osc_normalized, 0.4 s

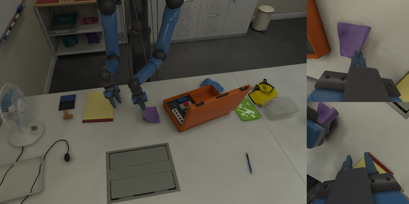R 487 -235 150, 18 19 -97, 71 -71 0, 39. L 490 -63 80, 4 22 -98, -4 -98 -22, 3. Base. Camera 1445 -150 1182, -67 11 -74, 17 99 0

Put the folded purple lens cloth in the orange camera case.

[0.000, 0.000, 0.000, 0.000, 0.000, 0.000, 0.16, -0.002, 0.160, 0.258, -0.083, -0.112, -0.187, 0.96, 0.000, 0.000, 0.000]
